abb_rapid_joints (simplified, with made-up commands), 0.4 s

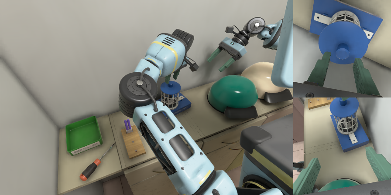R joints 115 39 -84 81 -53 70 -51, 561 -106 253, 0 72 -70, 100 0 0, 80. L joints 127 20 -99 77 96 -88 -109, 587 114 216, 19 5 -98, -26 97 0, 40. Torso joints 468. Base. Camera 56 400 690, 68 -20 -71, -34 -94 -6
T_ROB_R: MoveAbsJ [114.5,38.8,-83.6,80.7,-52.8,69.5,-50.6], v10, fine, tool0;
T_ROB_R: g_MoveTo 79.5;
T_ROB_L: MoveAbsJ [126.7,20.3,-99.0,76.9,96.2,-87.5,-109.3], v10, fine, tool0;
T_ROB_L: g_MoveTo 40.0;
Set_torso [467.6];
Set_base [0.0,0.0,0.0];

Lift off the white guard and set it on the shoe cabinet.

T_ROB_R: MoveAbsJ [114.5,38.7,-83.6,80.7,-52.8,69.5,-50.6], v10, fine, tool0;
T_ROB_L: MoveAbsJ [126.0,20.3,-99.1,76.9,95.8,-87.1,-109.3], v20, fine, tool0;
